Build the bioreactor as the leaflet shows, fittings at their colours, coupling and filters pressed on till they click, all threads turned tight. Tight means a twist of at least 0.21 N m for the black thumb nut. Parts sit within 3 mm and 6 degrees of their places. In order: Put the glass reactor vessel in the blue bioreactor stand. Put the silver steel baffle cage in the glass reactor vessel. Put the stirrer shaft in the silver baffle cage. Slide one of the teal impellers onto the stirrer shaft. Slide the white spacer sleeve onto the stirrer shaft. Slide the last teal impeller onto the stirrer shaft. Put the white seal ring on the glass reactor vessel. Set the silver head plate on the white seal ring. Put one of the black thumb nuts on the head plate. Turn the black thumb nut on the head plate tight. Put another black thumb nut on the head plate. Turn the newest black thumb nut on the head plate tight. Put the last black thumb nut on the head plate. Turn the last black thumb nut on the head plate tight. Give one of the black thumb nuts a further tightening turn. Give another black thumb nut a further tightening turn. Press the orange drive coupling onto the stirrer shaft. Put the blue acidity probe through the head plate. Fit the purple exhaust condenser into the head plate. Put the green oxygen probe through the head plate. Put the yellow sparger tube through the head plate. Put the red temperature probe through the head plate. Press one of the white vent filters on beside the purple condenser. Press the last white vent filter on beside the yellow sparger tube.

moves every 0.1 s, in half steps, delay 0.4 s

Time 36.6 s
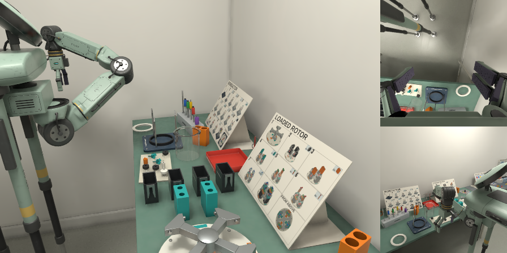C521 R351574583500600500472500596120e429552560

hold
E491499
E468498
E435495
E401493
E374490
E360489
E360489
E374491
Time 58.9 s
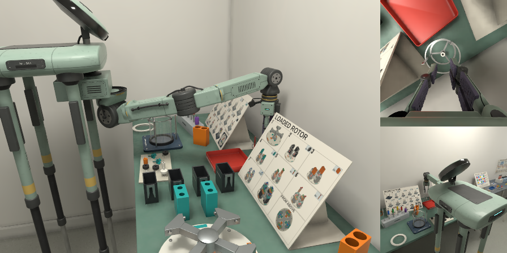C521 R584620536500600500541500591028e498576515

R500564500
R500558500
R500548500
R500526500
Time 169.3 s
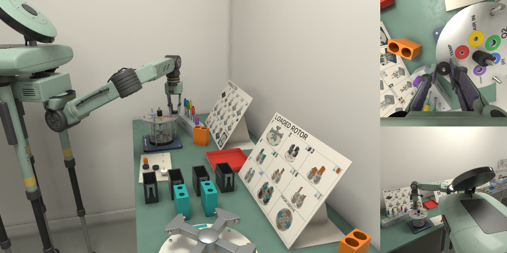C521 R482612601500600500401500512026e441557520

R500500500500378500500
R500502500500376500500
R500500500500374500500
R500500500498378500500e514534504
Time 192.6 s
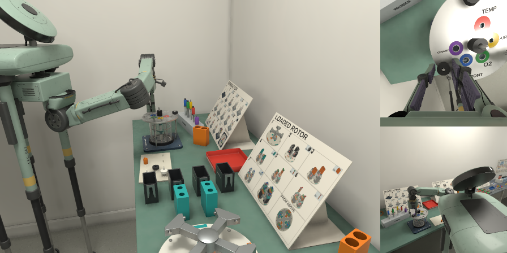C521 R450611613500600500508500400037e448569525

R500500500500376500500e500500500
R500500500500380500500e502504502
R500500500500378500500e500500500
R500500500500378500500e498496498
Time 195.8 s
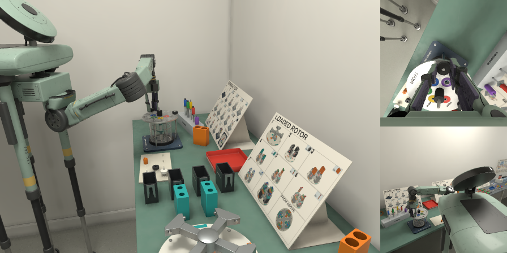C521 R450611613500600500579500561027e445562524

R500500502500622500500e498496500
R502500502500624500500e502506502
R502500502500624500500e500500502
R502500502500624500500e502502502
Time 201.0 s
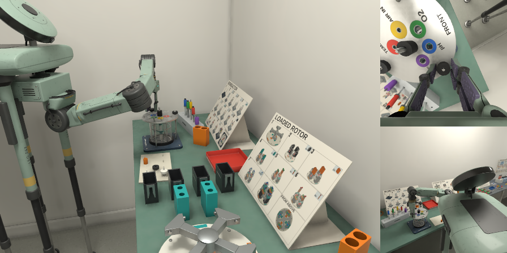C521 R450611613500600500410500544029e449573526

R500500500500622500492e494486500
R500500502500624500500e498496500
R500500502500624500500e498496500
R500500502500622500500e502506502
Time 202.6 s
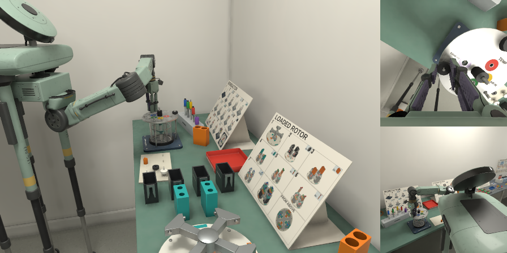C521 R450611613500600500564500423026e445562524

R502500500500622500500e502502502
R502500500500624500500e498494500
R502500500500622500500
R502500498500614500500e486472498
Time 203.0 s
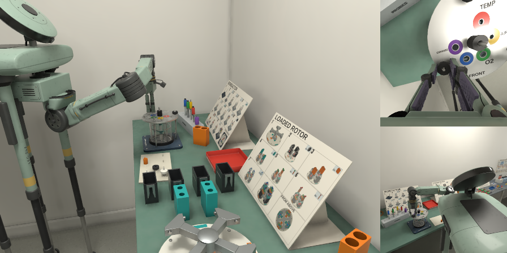C521 R450612613500600500480500402026e445562524

R502500498500576500500e494490500
hold
hold
hold
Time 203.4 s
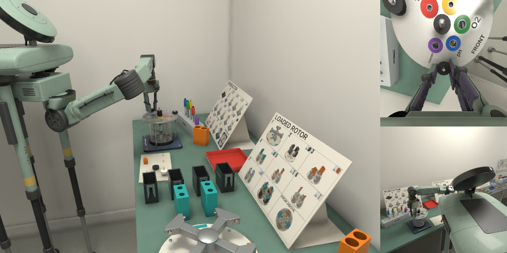C521 R450612613500600500411500453026e444559524

R500500498500450500510
R500500498500402500500
R500500498500378500500e522548508
R500500502500374500500
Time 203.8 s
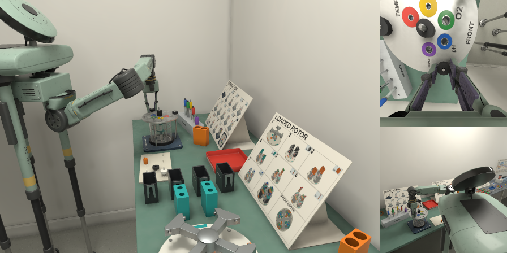C521 R450612613500600500403500474026e443558524

R500500502500376500500
R500500500500378498500
R500500500500376498500e504510504
R500500500500378500500e500500502
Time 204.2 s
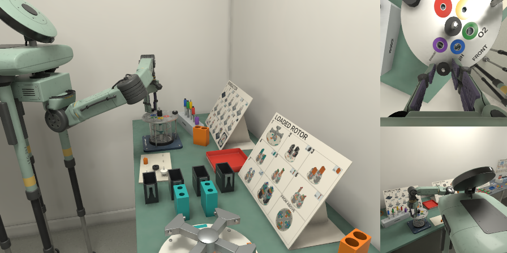C521 R450612613500600500441500420037e446564524

R500500500498378500500e498492500
R500500500500376500500
R500500500500376500500e500500498
R500502500500376500500e500502500
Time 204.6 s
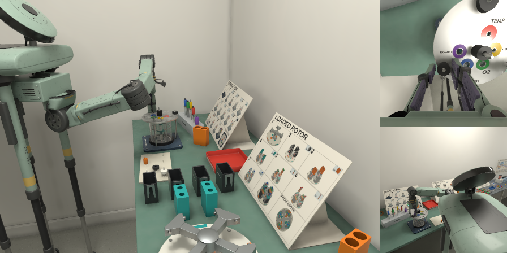C521 R450611613501600500525500403037e448571525

R500500500500376500500e496488498
R498500500500378500500
R500500500500376500500e500498500
R500500500500376500500e500502500
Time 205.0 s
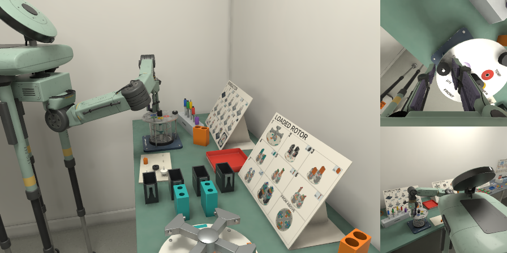C521 R450612613500600500591500459037e448571525

R500498500500378500500e496490498
R500500500500376500500e500502500
R502500500500378500500e502504502
R500500500500378500500e502504504
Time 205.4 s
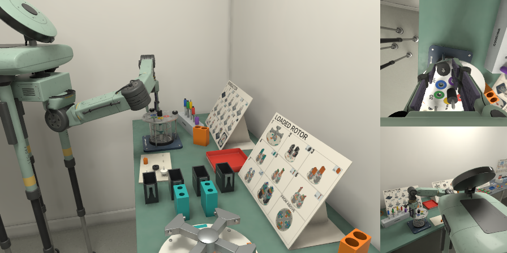C521 R450612613500600500590500544037e448571525

R500500500500376500500e500498502
R500500500500376500500e498496500
R500500500500376500500e498494500
R500500500500378500500e498494498
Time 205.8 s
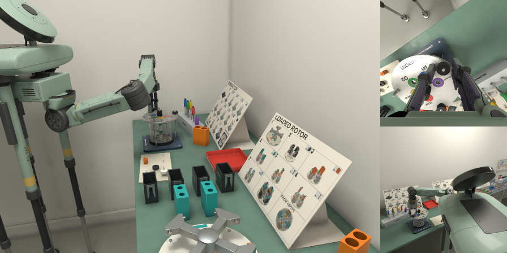C521 R450612613500600500522500597037e448571525

R500500500500376500500
R500500500500384500500
R500500500500426500500
R500500500500478500484
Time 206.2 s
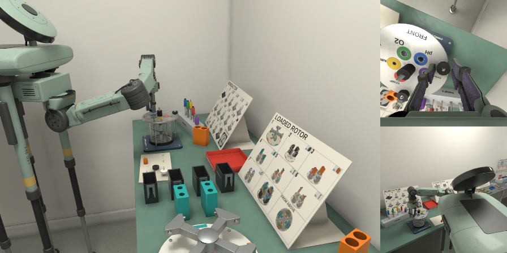C521 R450611613500600500438500579037e448570525

R500500500500544500500
R500500500500594500500
R500500500500620500500
R498500500500626500500
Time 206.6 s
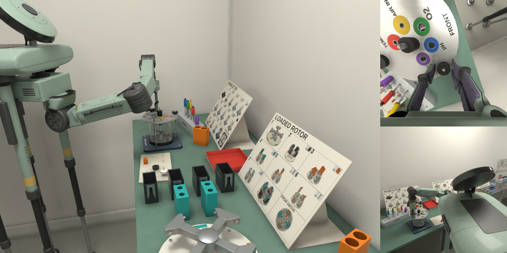C521 R450611613500600500403500525037e449574526

R498500500500624500500e480452492
R498500500500622500500e482458494
R498500500500622500492e492482498
R498500502500624500500e496490500
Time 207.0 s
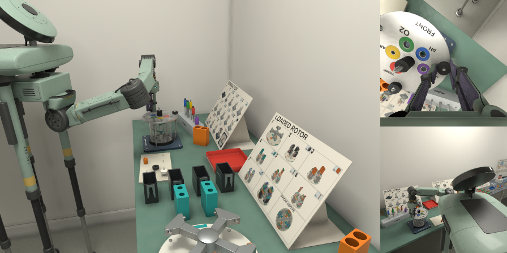C521 R450612613500600500439500579027e448569525

R498500502500624500500e500500502
R500500502500624500500e504506502
R500500502500624500500e502502502
R500500504500624500500e500500502
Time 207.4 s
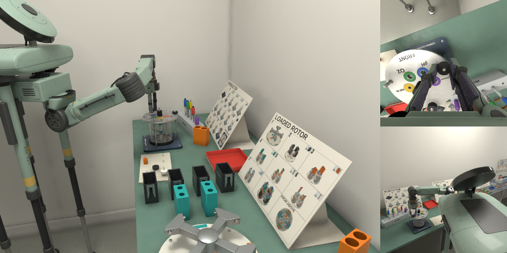C521 R450612613500600500523500597027e445562523

R500500504500624500500e498496502
R502500504500622500500e504506502
R502500502500622500500e500498500
R502500502500622500500e502504500
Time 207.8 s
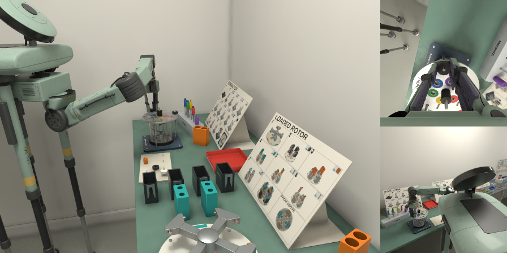C521 R450612613500600500591500542027e445562523

R502500502500624500500e500500500
R504500502500624498500e502504502
R504500502500626498500e498496500
R504500500500626498500e500502500
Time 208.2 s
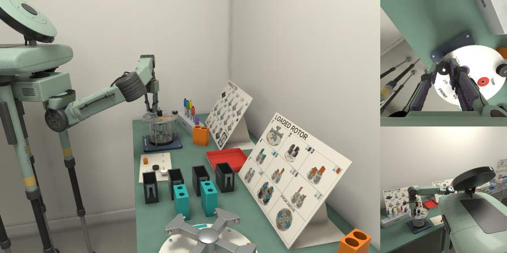C521 R450612613500600500590500457027e445562524

R504500500500624498500e502504500
R504500500500624498500e502502500
R502500500500622498500e500498500
R502500498500624500500e498496500
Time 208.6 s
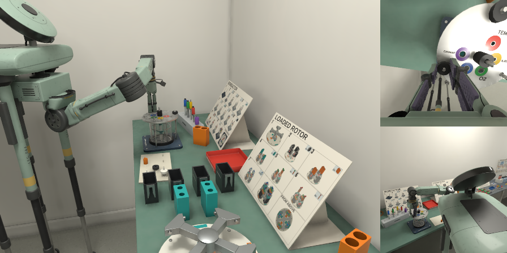C521 R450612613500600500523500403027e445562524

R502500498500624500500
R502500498498618500500e484466498
R500500498498574500500
R500500498
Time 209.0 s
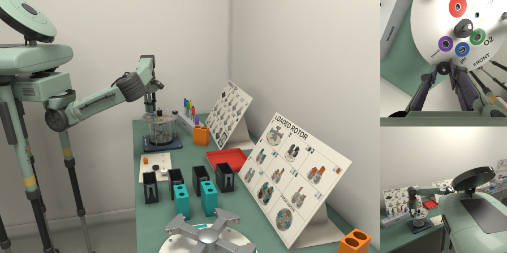C521 R450612614500600500439500420027e445562524

hold
R500500498498500500500
hold
R500500498500492500510
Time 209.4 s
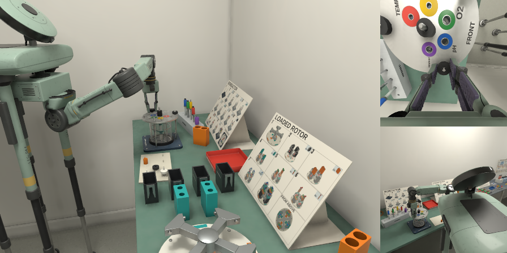C521 R450612614500600500403500475027e442557523

R500500498500456500500
R500500498498416500500
R500500500498392500500
R500500502500388500500e520546506
R500500500500388500500
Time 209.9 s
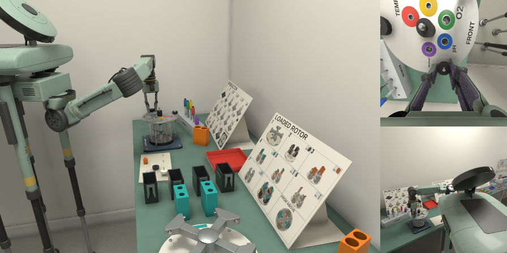C521 R450612613500600500404500471028e442557523

R500500500500392500500
R500500500500390500500
R500500500500390500500e504512502
R500500500500392500500
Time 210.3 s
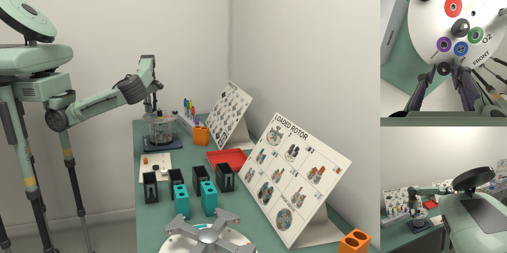C521 R450612613500600500450500413037e446564524

R500500500500392500500e500498500
R500502502500390500500e500498498
R500500500500392500500e500500498
R498500500500392500500e498496498
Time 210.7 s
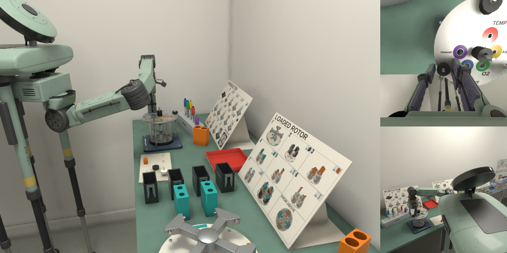C521 R450612613500600500527500404037e448570525

R500500500500388500500
R500500500500390500500e498494498
R500500500500396500500
R500498498500432500500
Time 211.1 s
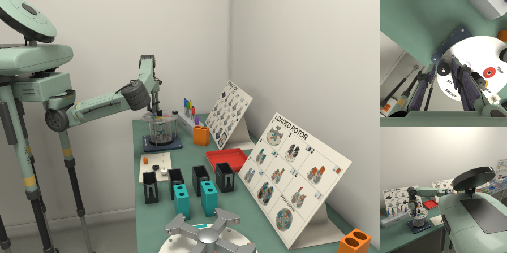C521 R450612613500600500587500451037e448571525

R500500500500480500484e500500500
R500502500500540500500
R500500500500586500500
R500498500500608500500
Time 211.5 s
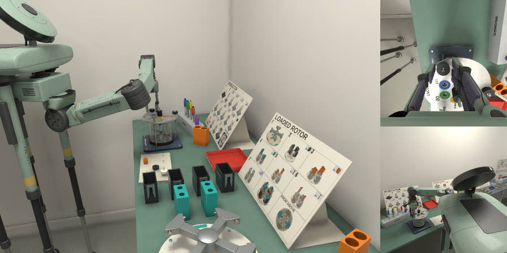C521 R450612613500600500597500524037e448570525

R502498502500610500500
R502498500500610500500e486468496
R502498500500612500500e496492498
R502498500500612498492e498498500
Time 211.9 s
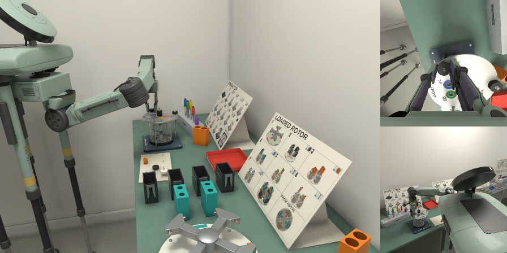C521 R450612613500600500599500488028e447568524

R502498500500610498500e502504502
R502498500500610498500e500498500
R502498500500608500500e502502502
R502498500500610500500
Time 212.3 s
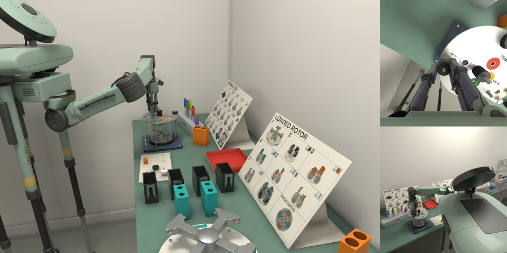C521 R450612613500600500561500421027e445562524

R502498500500612500500e500500502
R502498498498610500500e498496500
R500498498498610500500e500498502
R500498498498612500500e498494500
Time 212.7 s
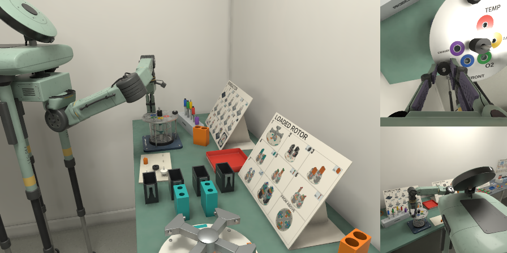C521 R450612613500600500487500401027e445562524

R500498500498602500500
R500498500498566500500
R500498500498528500500
hold
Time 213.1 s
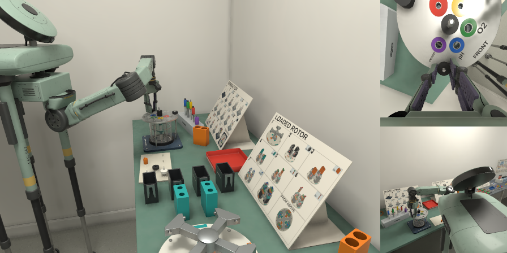C521 R450612613500600500420500440027e444561524

R500498500500500500500
hold
R500498500500500500510
hold
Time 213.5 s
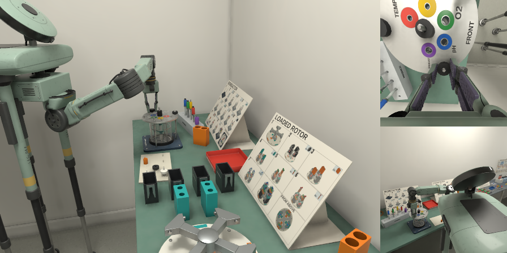C521 R450612613500600500403500476027e443558524

hold
hold
hold
hold
R500476500
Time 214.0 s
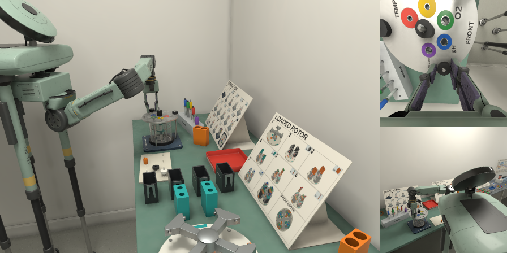C521 R450612613500600500403500476035e443558524

R500452496500498500500e494488502
R498442480500488500503
R495456458500476500500
R495476426500458500500
R493494396498440500500
